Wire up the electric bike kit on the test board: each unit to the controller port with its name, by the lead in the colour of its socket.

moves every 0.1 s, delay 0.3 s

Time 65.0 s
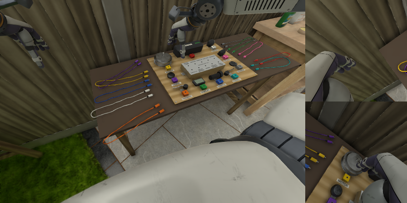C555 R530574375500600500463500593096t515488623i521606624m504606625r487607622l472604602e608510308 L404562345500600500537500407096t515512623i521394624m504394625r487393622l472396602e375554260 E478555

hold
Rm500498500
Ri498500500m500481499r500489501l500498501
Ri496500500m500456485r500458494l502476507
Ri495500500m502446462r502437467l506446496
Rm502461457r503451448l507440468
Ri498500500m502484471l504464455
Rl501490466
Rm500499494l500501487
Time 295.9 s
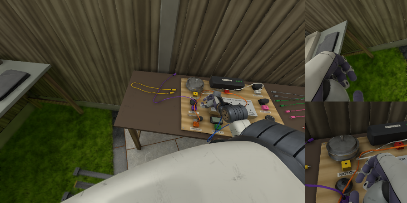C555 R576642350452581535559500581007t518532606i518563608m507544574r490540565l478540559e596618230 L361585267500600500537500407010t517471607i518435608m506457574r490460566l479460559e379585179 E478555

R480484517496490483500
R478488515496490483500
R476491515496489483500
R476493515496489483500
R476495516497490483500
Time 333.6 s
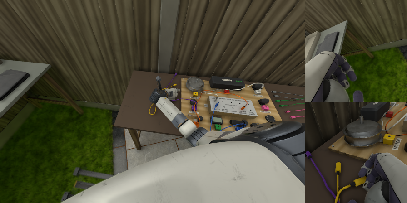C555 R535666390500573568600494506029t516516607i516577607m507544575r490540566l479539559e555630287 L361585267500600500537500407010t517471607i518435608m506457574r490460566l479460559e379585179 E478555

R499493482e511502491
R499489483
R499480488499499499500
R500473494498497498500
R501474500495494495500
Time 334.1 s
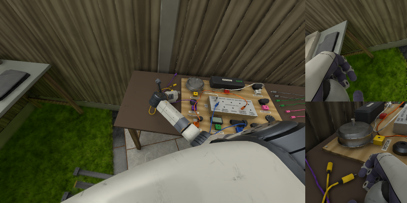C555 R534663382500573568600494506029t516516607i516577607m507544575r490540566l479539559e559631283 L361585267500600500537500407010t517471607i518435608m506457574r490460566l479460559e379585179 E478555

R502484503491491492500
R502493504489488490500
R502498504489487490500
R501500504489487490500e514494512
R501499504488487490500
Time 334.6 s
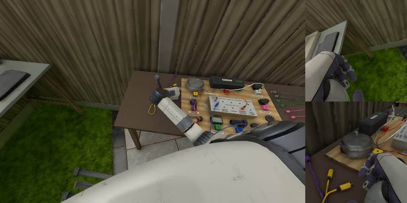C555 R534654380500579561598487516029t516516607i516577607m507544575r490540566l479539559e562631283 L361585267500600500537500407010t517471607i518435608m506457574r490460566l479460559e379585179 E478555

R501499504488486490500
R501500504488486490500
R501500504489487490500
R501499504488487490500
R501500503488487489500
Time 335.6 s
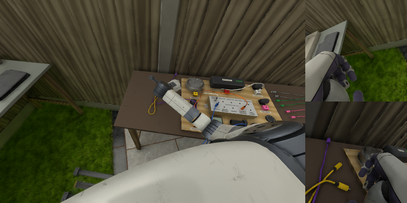C555 R536654383511596527571473565029t516516607i516577607m507544575r490540566l479539559e572625294 L361585267500600500537500407010t517471607i518435608m506457574r490460566l479460559e379585179 E478555

R500500503488486490500
R501500504489487490500
R500501504489487490500
R500501503488487490500
R500500503488487490500
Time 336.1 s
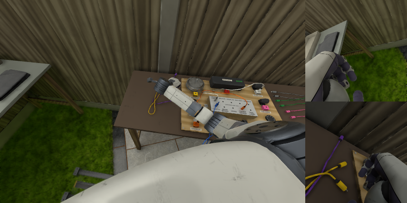C555 R537654383524596512550477584029t516516607i516577607m507544575r490540566l479539559e575620300 L361585267500600500537500407010t517471607i518435608m506457574r490460566l479460559e379585179 E478555

R500500503488487490500
R500501503489487490500
R501501503489487490500
R501501503490488491500
R500501502492491493500
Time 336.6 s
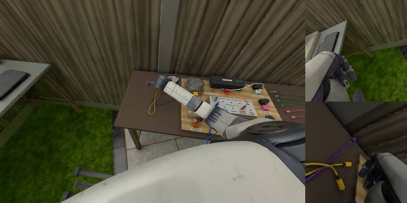C555 R537654385539592500526489596029t516516607i516577607m507544575r490540566l479539559e576616306 L361585267500600500537500407010t517471607i518435608m506457574r490460566l479460559e379585179 E478555

R499500501495494496500
R500500500
hold
hold
hold
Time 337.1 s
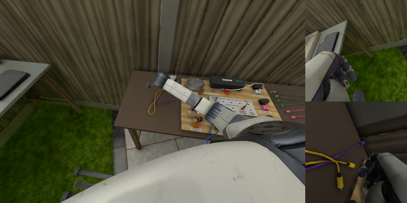C555 R538654385550586495510500600029t516516607i516577607m507544575r490540566l479539559e575613310 L361585267500600500537500407010t517471607i518435608m506457574r490460566l479460559e379585179 E478555

R501500502500504500500t501512499i501488500
R502500503500509500500
R503500505500513500500t502510500i501493500
R503500506500516500500t501502501i500500499
R504500506500517500500t500500499i501494497m500500498r500500499l500500499
R505500506500518499500t499498500i500497501m499500500r500500501l500500501
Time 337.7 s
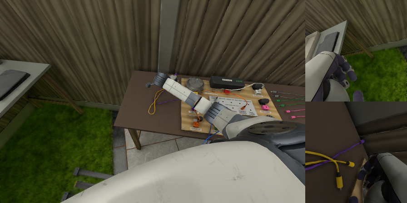C555 R539654386550586492515500599016t516525606i517568608m507544575r490540566l479539559e574613310 L361585267500600500537500407010t517471607i518435608m506457574r490460566l479460559e379585179 E478555

R505500506500517499500t500501500i500500501r500500501l500500501
R504500506500516500500t501512496i501491497m500500499r500501499l500500499
R504500505501513500500t501502500i500500501m501500500r500501500l501500500
R503499504501510500500i499502501m500500501
Rt500495502i499505502r500500501l500500501
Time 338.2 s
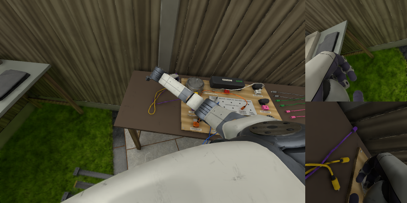C555 R541654388546586478542500591012t517527606i518564608m506544574r490540566l478539560e564612314 L361585267500600500537500407010t517471607i518435608m506457574r490460566l479460559e379585179 E478555

hold
hold
R500507500497500497500
R499513500495500493500
R498518500493500489500
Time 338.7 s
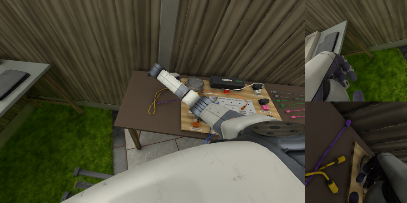C555 R542654390542586473555500584010t518529606i517565608m506544574r490541566l479539560e560611317 L361585267500600500537500407010t517471607i518435608m506457574r490460566l479460559e379585179 E478555

R498520500493500488500
R498522500493500489500
R499521500494500492500
R499518500497499495500
R500515499
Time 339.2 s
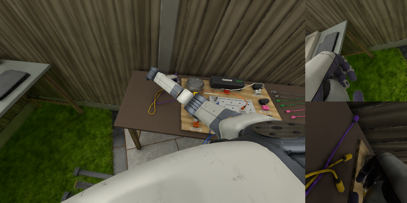C555 R542660389552578465555500583010t518529606i517565608m506544575r490541566l478539560e552609319 L361585267500600500537500407010t517471607i518435608m506457574r490460566l479460559e379585179 E478555

hold
R500504500
hold
R500500500
hold
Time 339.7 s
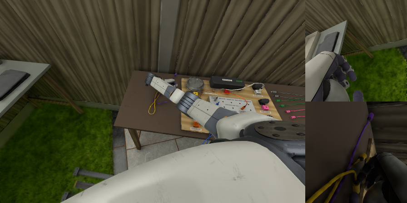C555 R542668389559571462555500584010t518529606i517565608m506544575r490541566l478539560e543607320 L361585267500600500537500407010t517471607i518435608m506457574r490460566l479460559e379585179 E478555

hold
Rt500505500i501495500
hold
Ri501495500
Rt500502500i500495500
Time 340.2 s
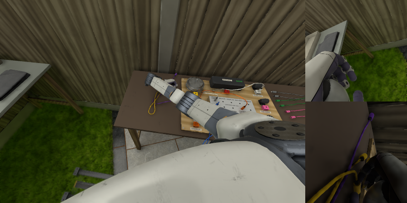C555 R542668389559572462555500584010t518529606i517565608m506544575r490541566l478539560e543607320 L361585267500600500537500407010t517471607i518435608m506457574r490460566l479460559e379585179 E478555

Ri500497500
Rt501502498i501495497m500500499r500500499l501500499
Rt502514491i503485490m500500497r500500497l501500497
Rt503524483i505477481
R500498500t503526481i505476480m500500497r500500497l500500497
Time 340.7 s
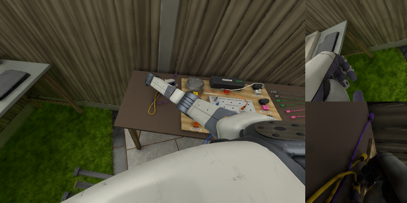C555 R542668389559572462555500584002t517534607i518559609m506543574r490541566l478539560e543607320 L361585267500600500537500407010t517471607i518435608m506457574r490460566l479460559e379585179 E478555

R500495500t504528480i506474479m500500497r500500497
R500491500t504528479m500500497r500500497l501500498
R500487500m500500497r500500497l501501498
R500483500i507473478m500500497r500500497l501501498
R500482501m500500497l500500498
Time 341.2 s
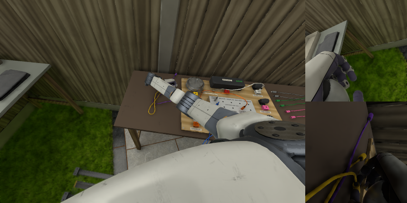C555 R542667389559572462555500584001t518535606i519558608m506544570r490540562l479539556e544607320 L361585267500600500537500407010t517471607i518435608m506457574r490460566l479460559e379585179 E478555

R500485500499501500500m500500497r500501497l500500498
R500491500
R500497500m500501498l500501499
hold
Rt502527478m500501499r499501499l500501499
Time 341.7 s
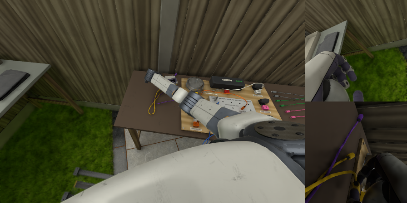C555 R542660389558572462555500584001t519535607i518558608m506544565r490541558l479540553e547607320 L361585267500600500537500407010t517471607i518435608m506457574r490460566l479460559e379585179 E478555

R500498500501500500500e505498501
R503490499503501502500
R508479497506503505500
R512469495510505509500
R515463493513506510500
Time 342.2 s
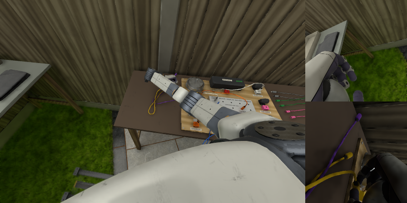C555 R542658389558572462555500583001t519535607i518558608m506545563r490542556l478541551e548607321 L361585267500600500537500407010t517471607i518435608m506457574r490460566l479460559e379585179 E478555

R516464493514506511500
R516470493514507511500
R516476493514507512500
R516482493514507512500
R517487493515506511500
